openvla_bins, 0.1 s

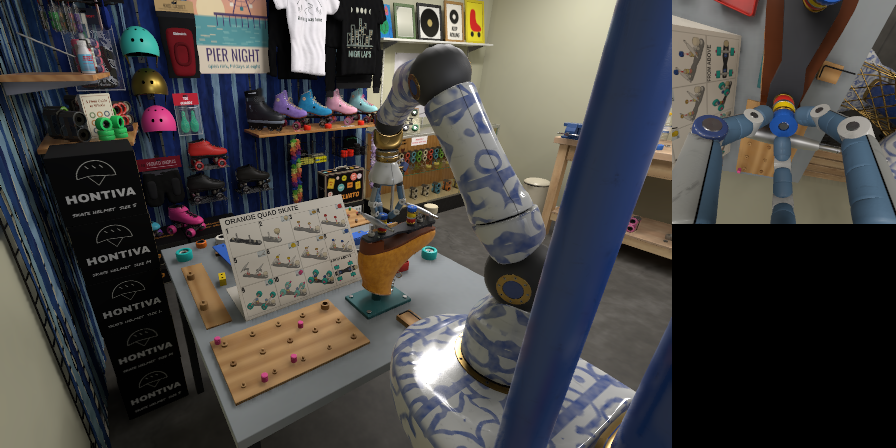R 132 -31 989, 0 92 40, 31 38 -87, 25, tips 0 -21 147, 17 11 147, -19 9 145. Base. Camera 1424, 0 -92 -40

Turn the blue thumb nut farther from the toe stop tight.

128 127 127 128 90 110 52 128 127 127 130 128 127 127 129 128 128 128 128
